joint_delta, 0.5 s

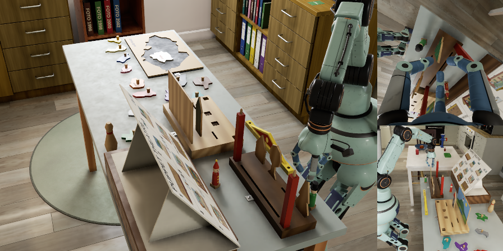R joints -44 26 85 -6 64 46, 392 368 1055, 1 0 -100, 100 0 1, 31, tips 0 -23 147, 20 12 147, -20 12 147. Torso joints 278. Base. Camera 1045 1132 1878, -29 -76 -58, -94 35 1

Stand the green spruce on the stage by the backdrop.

R505531543496426505482t500511500i493495500m508495500 B500500500
